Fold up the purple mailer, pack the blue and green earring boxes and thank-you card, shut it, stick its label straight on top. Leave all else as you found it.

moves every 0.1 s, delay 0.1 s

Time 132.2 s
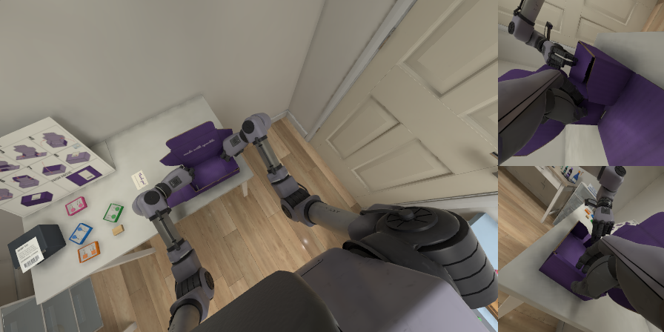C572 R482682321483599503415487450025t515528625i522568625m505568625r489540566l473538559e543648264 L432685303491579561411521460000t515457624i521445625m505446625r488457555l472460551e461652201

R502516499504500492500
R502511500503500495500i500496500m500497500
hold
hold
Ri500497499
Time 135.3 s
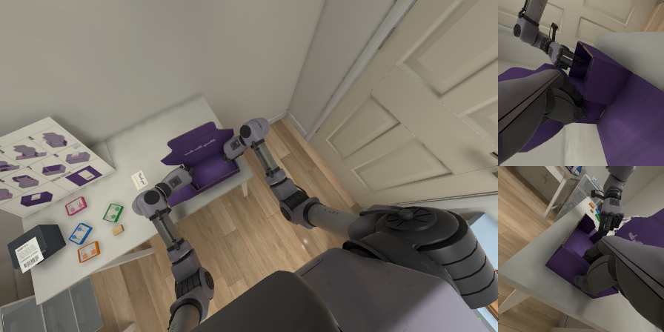C572 R483688321485599505414489451005t515539623i521559624m505559624r488543555l472540551e542648262 L433685303491579561411521460000t515458624i521446625m505446625r488457555l472460551e461652201

R500510499499500499500t502511496
Rm500496499
R501510499t501510497i500496499m500497499
hold
hold
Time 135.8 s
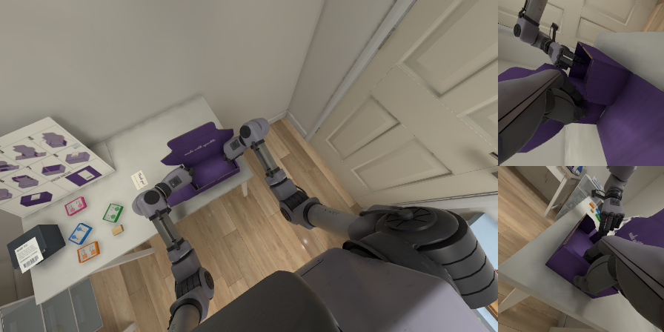C572 R483688321485599505414489450005t515539623i522559624m505559624r488543555l472540551e542648261 L432685303492579561411521460000t515458624i521446625m505446625r488457555l472460551e460652201

Rt501508498i500497499m500497499
Rt500503499i500499500m500499500
Rt500500499i500501500m500501500
Rt500499500
R501509499i500501500m500501500
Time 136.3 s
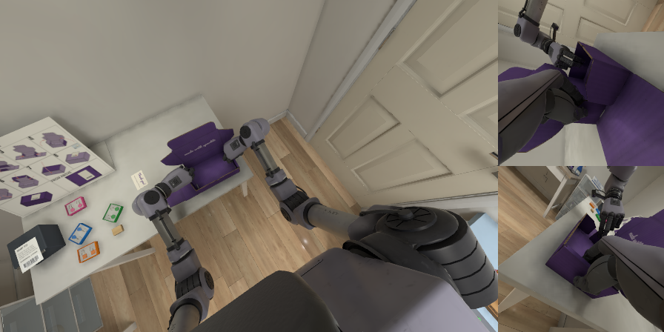C572 R483688321484599506414489450007t515538623i522560625m505560624r488543554l472540551e542648261 L432685303492579561411521460000t515458624i521446625m505446625r488457555l472460551e460652201

R501509499i500501500m500501500
R502510499
R502511499i500499500m500499500
R502512499
R502513499t500502499
hold
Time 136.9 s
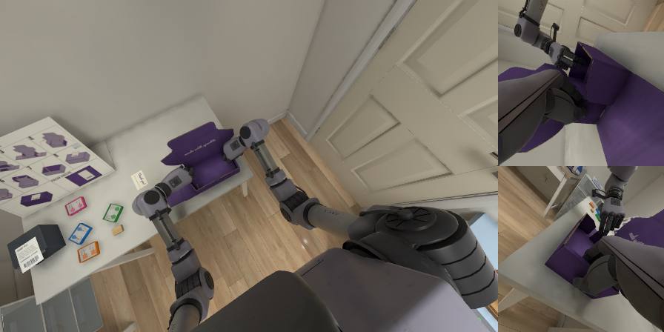C572 R482689321484598506414489450009t515536624i522560625m505560624r488543554l472540551e542648261 L432685303492579561411521460000t515458624i521446625m505446625r488457555l472460551e461652201

hold
R503514499t501503499r500501502
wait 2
R503511498t500497501i500499501m500499501r501497513l501497509 L500500500t504482493i499511496m500511494
R502509498497501496500i500497501m500497501 L501499500t500498500i500501500m500501500
R502507497i500496500 Lt500501500i500499500m500499500
R502506497498500496500t500505499i500497499m500498499r500500506 L500499499
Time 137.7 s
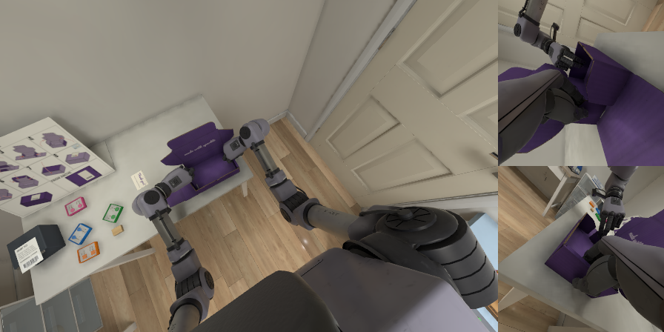C572 R482688322485599507414490451011t515534624i522559626m505559626r489540561l473537559e542648261 L433684303492579561411521460000t515459625i521445626m505445626r488457555l472460551e461652201

R502506497498500496500t502519494i499491496m500492496r500501502l500501498 Lt500500499i500500499m500500499
Rt503529487i499484493m500486492r500502499l500500497 L500496499t500500499i500499499m500499499
R502506498499500497500t504529485i499482492m500484491r500501498 L500485500t500503500i500496500m500496500
Rt504529486i499482493m500484492r500501498l500500498 L499474498t500510499i501491500m500492500r500502504l500502504
R502505498r500501498l500500498 L490470488t500513500i501490501m500490501r500501505l500501504
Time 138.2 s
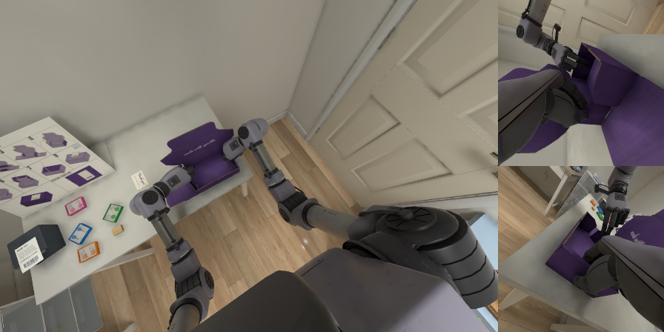C572 R482688321487599507413492451004t515539623i521558625m505558625r488541559l473537557e540648260 L432680303492579561411521460006t515462624i521441625m505441625r488457556l472460551e461652202

Rt504529485r500501498l500500498 L480471477t500511500i501490500m500491500r500501505l500501505
Rr500501498l500500498 L475479471i500495500m500495500r500501505l500501505
R502505498 L478486473r500501505
Rt505529485l500501498 L487494483r500501504
L495498493l500500501
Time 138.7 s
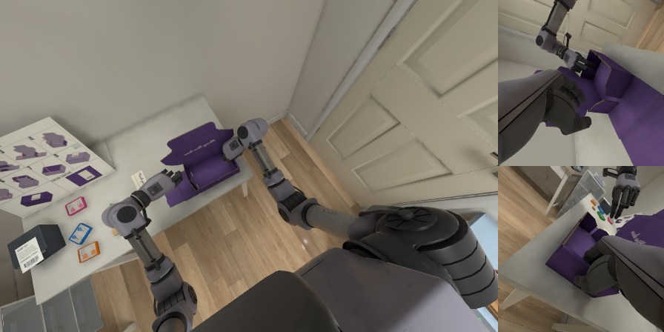C572 R482688321488599506413493451003t515539623i521557625m505558625r488543557l473538554e540648261 L422668291491579561411521460029t515475624i522431625m505431625r489459564l473462558e449651191

Lr500501501
Rr500500499l500501498
hold
L501501500
L501502500
hold
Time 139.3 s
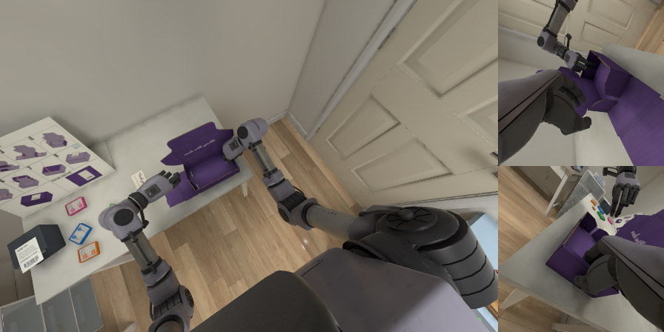C572 R482688321488599506413493451003t515539623i521557625m505558625r488543556l472539551e540648261 L422668291492579561411521460029t515475624i522431625m505431625r489460566l473462559e446651189

hold
L501501499
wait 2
Lt500501501i500498501m500501500
Lt500509502i501490503m500509494
Lt500521502i502478502m500522477
Lt501530499i503471499m500522462
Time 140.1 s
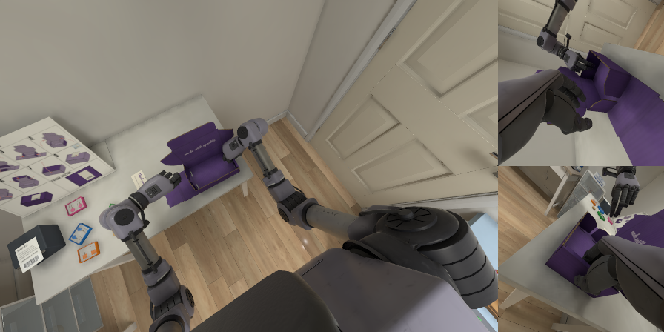C572 R482688321488599506413493451003t515539623i521557625m505558625r488543556l472539551e540648261 L422668291492579561411521460035t515481626i523423628m505438621r489460566l473462559e447651189

Lt500527497i502477497m500511462
Li501488497m500503475
Lt500507498
Lm500501495
hold
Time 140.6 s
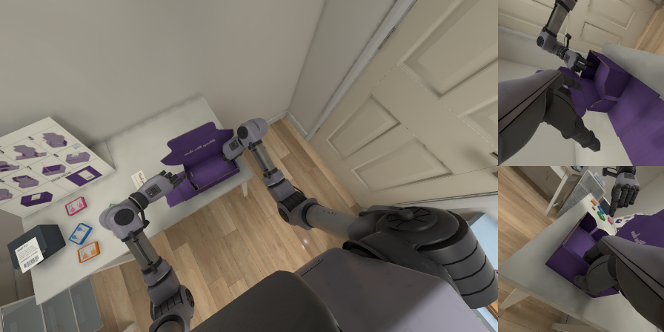C572 R482688321488599506413493451003t515539623i521557625m505558625r488543556l472539551e540648261 L422668291492579561411521460071t515511623i526396625m505456576r489460566l473462559e447651189

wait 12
Rt506529485i499482492m500486493l500501500
hold
hold
hold
hold
L498503498498500499500t500492501i499506501
L496506497496500497500t500489501i499509501
L495507497495499497500t500487501i499511501
L495508496495499496500t500489497i499510498
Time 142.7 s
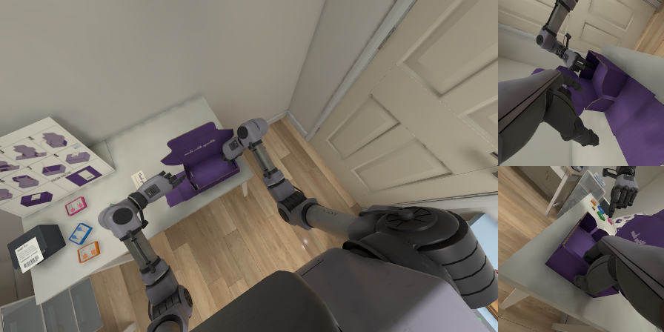C572 R482688321488599506413493451003t515539623i521557625m505558625r488543556l472540551e540648261 L421670290494581558411522459058t515503624i525404626m505456574r489460566l473462559e445651189

L493510495493499495500t500489491i499510493
L490513494491499494500t500490487i499510489
L490514494491499493500t500490488i499509487
L490514494491498493500t500496493i500504493
L489515493490498493500t500496497i500504496
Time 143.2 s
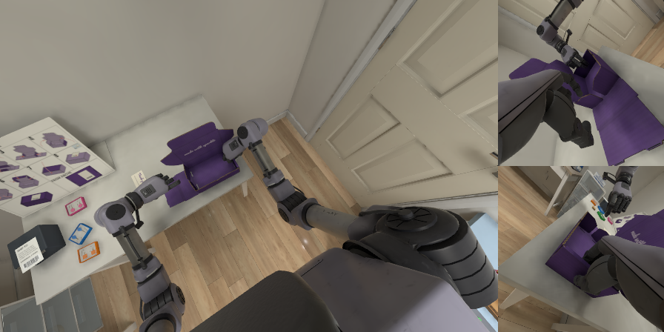C572 R482688321488599506413493451003t515539623i521557625m505558625r488543556l472540551e540648261 L417676288501589546415525454031t515485610i524421612m505456574r489460566l473462559e440649191

L489515494490498493500t500499500i500502500
L489515493490499493500t500492499i499509497m500500498r500500498l500500499
L490515494490499493500t500499500i500501499m500500501r500500501l500500501
L491513494492499494500t500501499i500499499m500500501r500500501l500500501
L492511495493498495500
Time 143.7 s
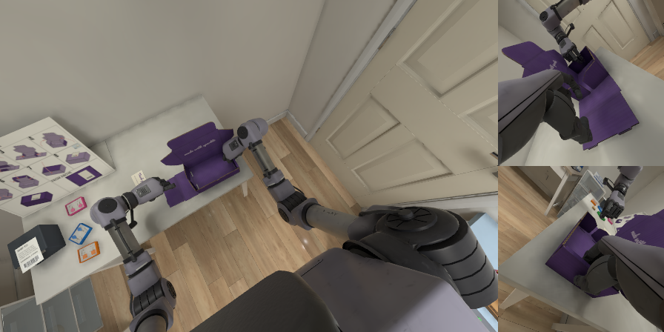C572 R482688321488599506413493451003t515539623i521557625m505558625r488543556l472540551e540648261 L412684284512595530419527448024t515480609i523427610m505456574r489460566l473462559e434646196

L493510495493499495500
L494510496494499495500
L494509497495499496500
L496507497496499497500
L497506497496500498500
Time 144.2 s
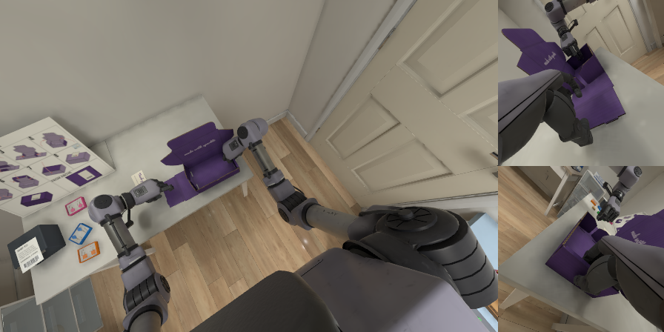C572 R482688321488599506413493451003t515539623i521557625m505558625r488543556l472540551e540648261 L408689282519596520423528443027t515482608i524425610m505456574r489460566l473462560e430643200

L497506497496500498500
L498504498
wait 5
L500500499
hold
hold
hold
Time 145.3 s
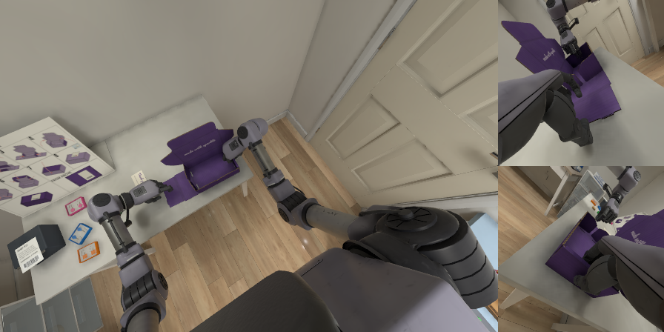C572 R482688321488599506413493451003t515539623i521557625m505558625r488543556l472540551e540648261 L407691281521596517423527442027t515482608i524425610m505456574r489460566l473462560e429642202

R502505498498500501500 L501506499501500498500
R503505498498500502500 L501512500502500497500
R503505498498500502500 L501514500502500497500
R502505497498501502500 L501511500502500498500
L501507499
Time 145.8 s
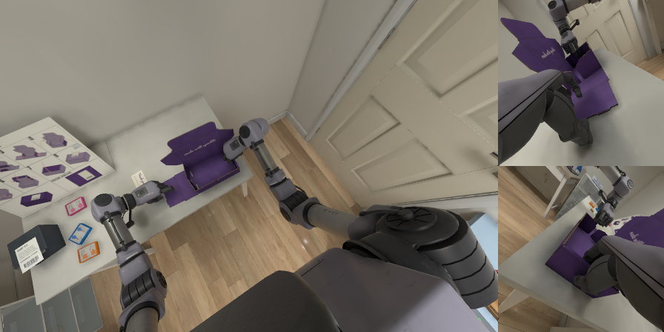C572 R482688321485599505414489451003t515539623i521557625m505558625r488543556l472540551e541648261 L407695281525595519424531443027t515482608i524425610m505456574r489460566l473462560e428641203

R502505497498500500500
hold
hold
R502505497499500501500
R503505498498500501500
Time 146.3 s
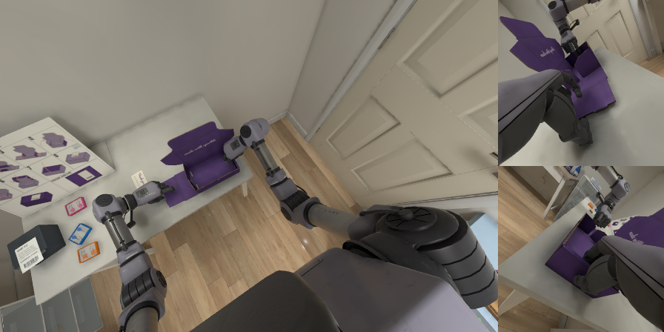C572 R482688321484599504414488451003t515539623i521557625m505558625r488544556l472540551e542648262 L407696281525595520424532443027t515482608i524425610m505456574r489460566l473462560e428641203

R503505498497500501500
R503505498498500502500
hold
R502505497
hold
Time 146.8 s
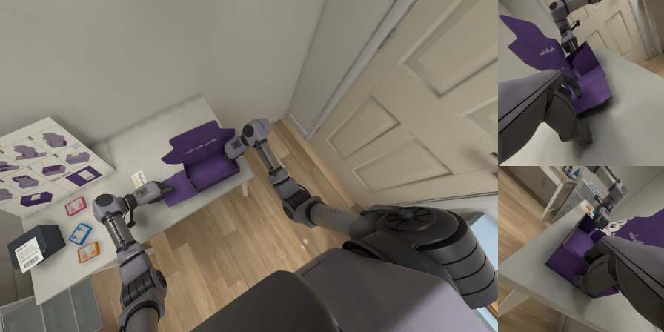C572 R483688322481598503414485451003t515539623i521557625m505558625r488543556l472540551e544649262 L407696281525595519424532443027t515482608i524425610m505456574r489460566l473462560e428641203

Lt500501501
L502501499500500499500
L506501502501500498500
L512500505502500497500
L514500506502500496500t501500500
L512499505
R501505497499501498500 L508496503499500501500
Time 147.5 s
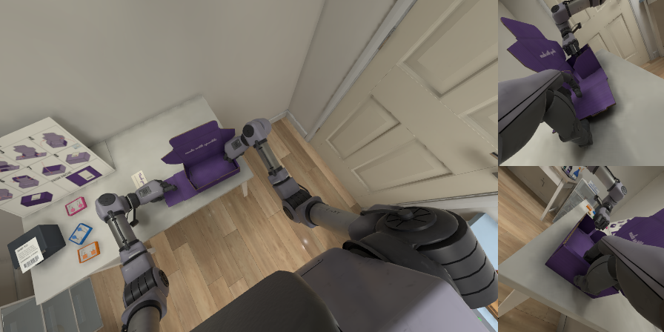C572 R483688322481598503414485451003t515539623i521557625m505558625r488543556l472540551e544649262 L411695283528594521425535443028t515484609i524425610m505456574r489460566l473462560e430642204

R501505497500501497500 L507492502497500505500t500499499
R500505496501500496500 L507486503
R500505496501500496500 L508482504
R500504496501500496500 L509481504499500500500t500499500
R500504496501500496500 L511482505
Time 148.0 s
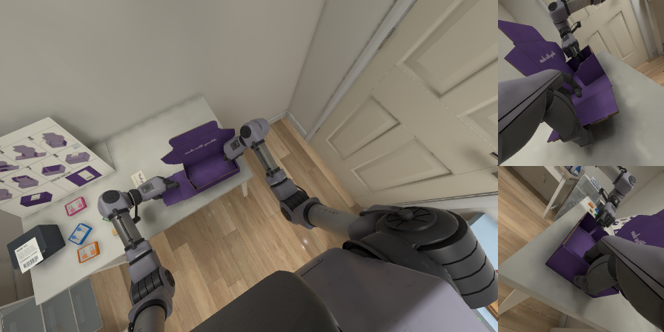C572 R483688321485599505413489451003t515539623i521557625m505558625r488543555l472540551e542648261 L414690285524595519424531443028t516483608i524425610m505456574r489460566l473462560e433644203

Rt506530485m500487494 L513480507
L515480508
L516484508t500498500
L517489508
L519489510
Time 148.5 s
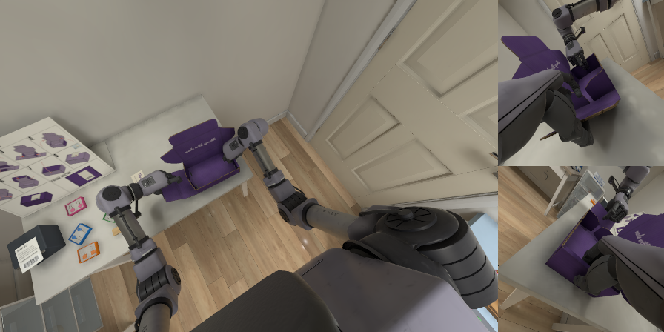C572 R483688321488599506413493451003t515539623i521557625m505557625r488543556l472540551e540648260 L421680289524595518424530442028t516484608i524425610m505456574r489460566l473462560e437645205

L521488511t500497500
L523488512
L525488513
L526491514
L523493512
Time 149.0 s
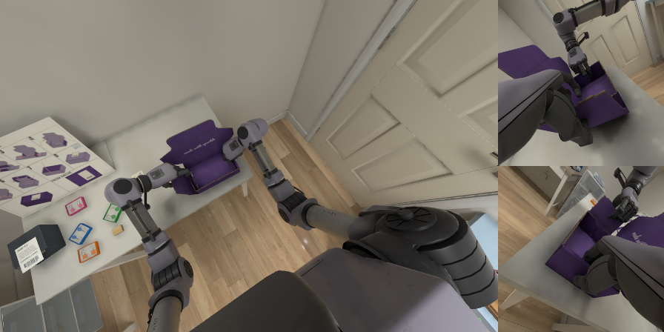C572 R482688321488599506413493451003t515539623i521557625m505557625r488543556l472540551e540648260 L432674295524595518424530442027t515483608i524425610m505456574r489460566l473462560e446647211

L505488501500502500500
L483482488500503500500l500501499
L465478478500504500500
L461479474500505500500t500497499
L460494472501504501500
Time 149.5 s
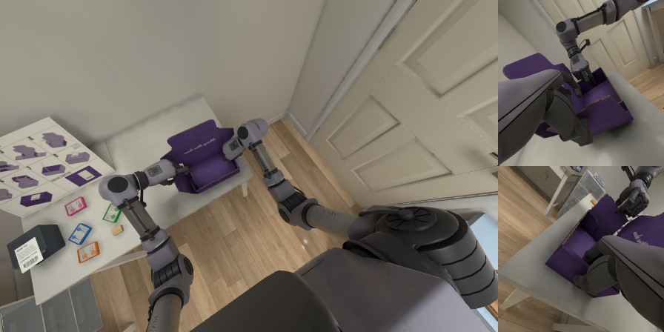C572 R482688321488599506413492451003t515539623i521557625m505557625r488543556l472540551e540648260 L430666294525595517422530445026t515482609i524425610m505456574r489460566l473463559e443645211

L459511472502502501500t500501500
L459523471503501502500
L460524471503502502500
L462524472503502503500t500501500
L463522474502501503500
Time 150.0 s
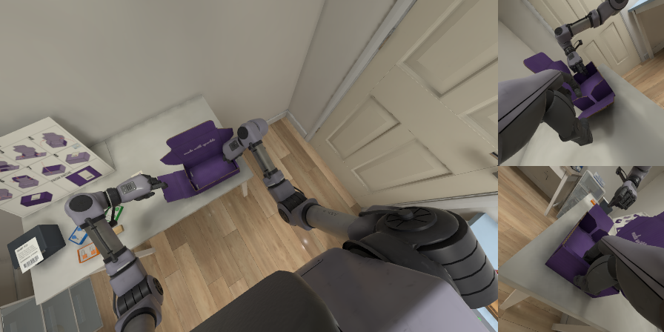C572 R482688321488599506413493451003t515539623i521557625m505557625r488543556l472540551e540648260 L409671280523595520418530451026t515482608i524425610m505456574r489460566l473463559e425641197

L469519477502501502500
L475515482502501502500
L487509490
L496503496
hold
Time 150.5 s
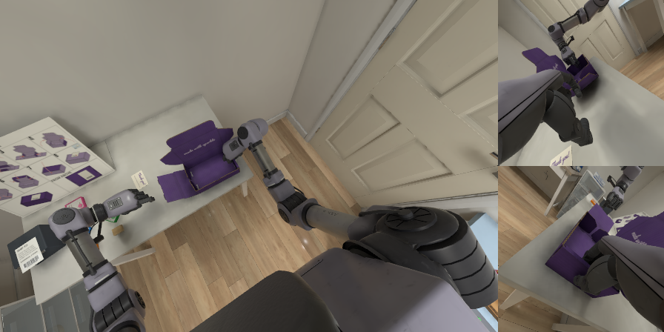C572 R482688321488599506413493451003t515539623i521557625m505557625r488543556l472540551e540648260 L394679270520595523417529453027t515482608i524425610m505456574r489460566l473463559e417637192

hold
Lt500501501i500499502
Lt500505508i500493510m500499512
Lt500514514i501482515m500486534
Lt500524513i502477511m500463546
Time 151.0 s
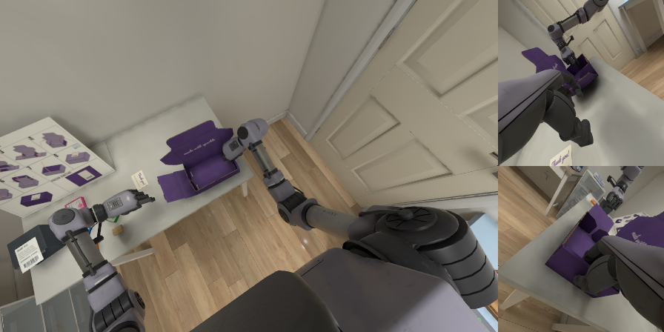C572 R482688321488599506413493451003t515539623i521557625m505557625r488543556l472540551e540648260 L394679270520595523416529453033t515486614i524419617m505456583r489460566l473463559e417637191

Lt500524506i502482504m500444535
Lm500453515
Li500496500m500474502
Li500498500m500490499
hold
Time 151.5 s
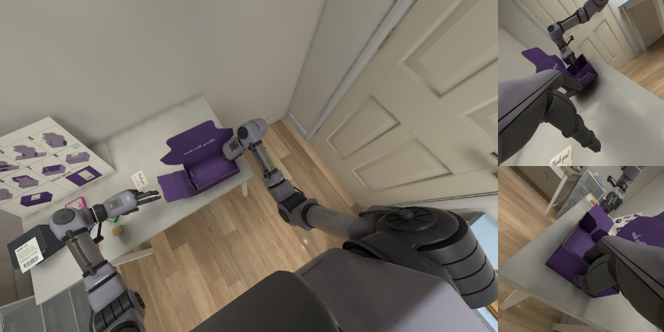C572 R482688321488599506413493451003t515539623i521557625m505557625r488543556l472540551e540648260 L394679270520595523416529453096t515512623i526395625m505396626r489460566l473463559e417637191

L507506503500500499500t500497501i499505501m500504500
L519516510501500497500t500493502i499508501m500508500
L525515513502500496500t500491501i499510500m500511500
L521501510502500497500t500489501i499510500m500510500
Rt506531484m500489495 L519493508501500497500t500490500i499510500m500504500
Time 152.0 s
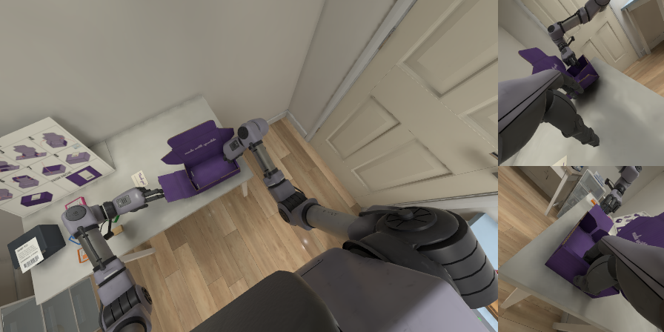C572 R483688321489599506413493451003t515538623i521556625m505557625r488543556l472540551e540648260 L400682273524594526418534454080t515504625i525407626m505412625r489460566l473463559e420639193

L520492509501500498500t500490500i499509500m500503500
L519491509500500498500t500491500i499510500m500505501
L518490508500501499500t500490500i499510500m500508501
L518490509500501499500t500491500i499511500m500509501
L519491509500500499500t500491500i499511500m500509500
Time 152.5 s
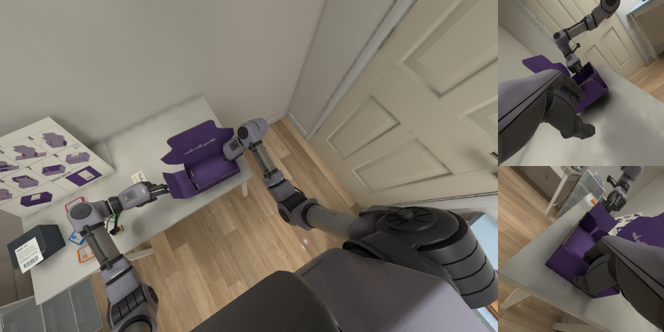C572 R483688321488599506413493451003t515538623i521556625m505557625r488543556l472540551e540648260 L409676278528592528419539455051t515488625i523422626m505423626r489460566l473463559e424641193

L519492509501500498500t500491500i499506500
L519493509t500490500i499506500m500505500
L518495509501500498500t500497499i500504499
L518497509t501484495i499512497m500510497r500500498l500499499
L517498509500500498500t503469489i499517495m500517494r500500497l500500498
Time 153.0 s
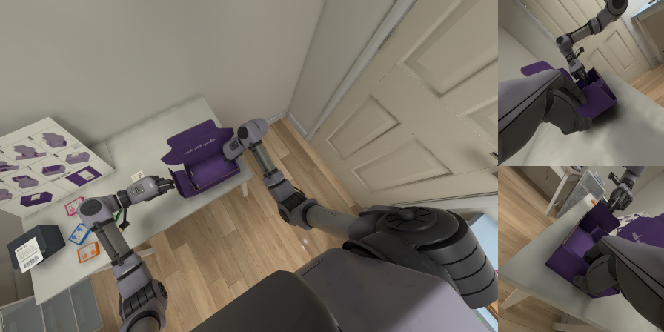C572 R483688321488599506413493451003t515538623i521557625m505557625r488543556l472540551e540648260 L419672283531590530421542456028t515476624i522434625m505433625r489460566l473463559e429643196

L517498508t504462483i498519493m500519491r500500497l500500497
L516498508501500499500t503477490i499510496m500510495r500500497
L516499508501500499500t498519507i501489503m500484506r500500503l500500502
L515501508t498521507i501489503m500479508
L515501507t498519506i501491502m500479507r500500503l500500503
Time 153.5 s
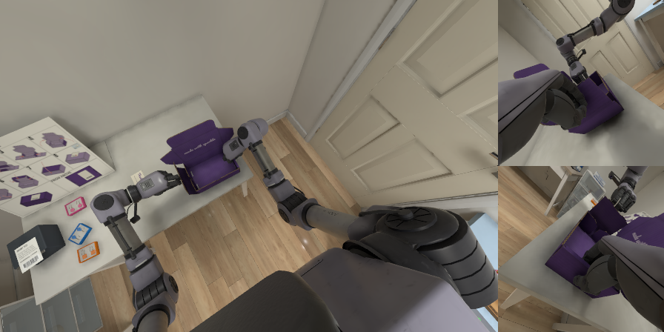C572 R483688321488599506413493451003t515539623i521557625m505557625r488543556l472540551e540648260 L427672288533589531422544456004t516459621i522440624m505441623r489460565l473463558e435646199

L513502506i500497501m500488503
L512503506t500502501
L510503506m500498500
L510503505m500501500
L509503504m500503500
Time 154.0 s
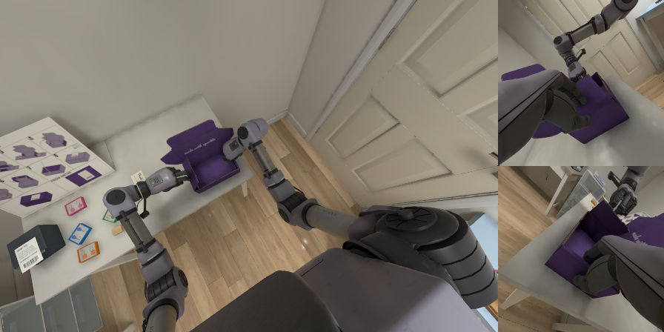C572 R483688321488599506413493451003t515539623i521557625m505557625r488543556l472540551e540648260 L434673292534589531422545456028t515472624i522434626m505426627r489460566l473463560e441647203

L508503503499500502500m500504500
L507503503498500503500m500503500
L506504503498500503500m500503500
L505504502498500504500m500503500
L505505502496500507500i500497501
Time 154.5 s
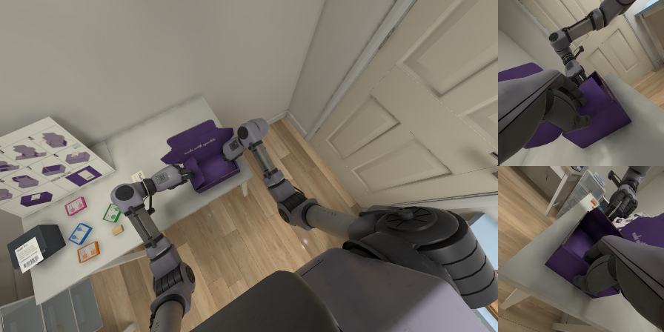C572 R483688321488599506413493451003t515539623i521557625m505557625r488543556l472540551e540648260 L437674294530591529420541455023t515472624i522436625m505432626r489460566l473463560e446648206

L503508501494500510500m500502499
L502512500494500511500i500496501m500501499
L501515499494500511500
L501516499493500511500
L502517500493500511500
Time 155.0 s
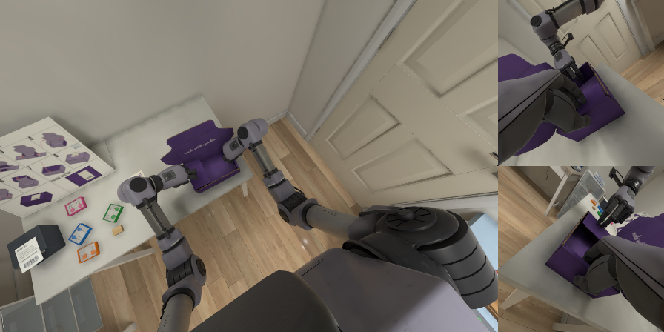C572 R483688321488599506413493451003t515539623i521557625m505557625r488543556l472540551e540648260 L438679294514597520415522452024t515472624i522432626m505434625r489460566l473463560e455648211

L502517500494500510500i500501500
L501518499495500509500
L500516499495500508500i500502499
L500513498496500506500i500503499
Lm500502500
